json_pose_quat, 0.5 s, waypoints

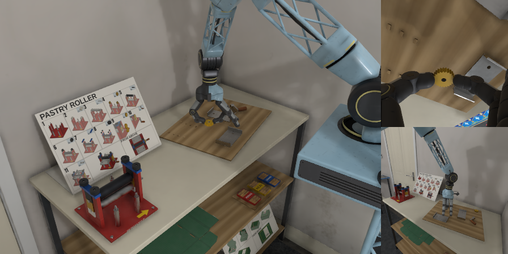R 672 -102 910, -7 8 -99, -83 -56 2, 29, tips 0 -28 157, 30 116 164, 0 24 159, -30 117 163. Camera -66 1014 1707, 51 -68 -52, -80 -60 -1
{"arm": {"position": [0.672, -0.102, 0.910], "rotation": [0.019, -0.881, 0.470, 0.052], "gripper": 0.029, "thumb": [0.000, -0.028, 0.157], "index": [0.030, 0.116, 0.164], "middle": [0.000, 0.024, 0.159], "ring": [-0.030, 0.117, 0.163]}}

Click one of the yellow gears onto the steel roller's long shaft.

{"arm": {"position": [0.662, 0.003, 0.919], "rotation": [-0.028, -0.975, 0.172, -0.134], "gripper": 0.014, "thumb": [0.000, -0.026, 0.157], "index": [0.030, 0.121, 0.160], "middle": [0.000, 0.020, 0.158]}}
